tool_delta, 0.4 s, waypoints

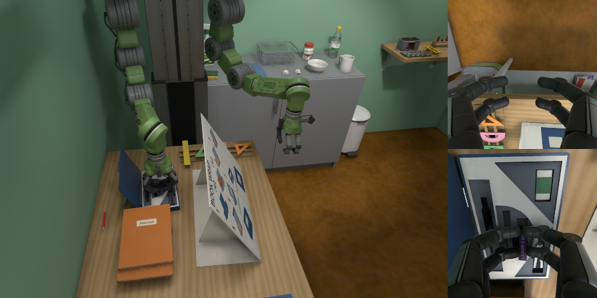R -211 825 794, 0 100 0, 97 0 23, 0, tips 18 -10 129, 18 7 128, -18 13 130, -18 -12 130. L 263 761 963, -1 100 0, 16 0 -99, 42, tips 18 29 131, 18 -29 131, -18 -29 131, -18 29 130. Base. Camera 1703, 1 63 78, 100 -2 0

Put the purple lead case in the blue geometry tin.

R497500501500500500500t500500500i500500500m500495498r500506498 L500500500500500500501t500500500i500500500m500500500r500500501 B500500500
